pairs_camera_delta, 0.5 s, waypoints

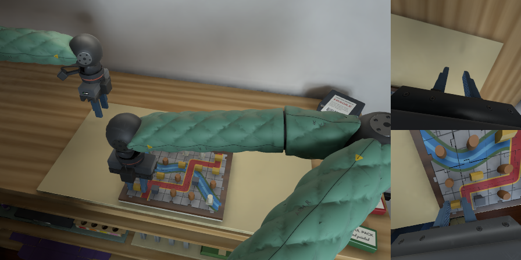R -157 152 829, -1 71 71, 98 16 -14, 28. L -297 -66 968, -1 71 70, 20 -69 70, 34. Camera 733, 2 -71 -70

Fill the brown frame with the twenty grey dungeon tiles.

R: position x=+4 y=-28 z=-29 grip=+6 | L: position x=+0 y=+0 z=+0 rotation rx=+0.0 ry=+0.1 rz=+0.0
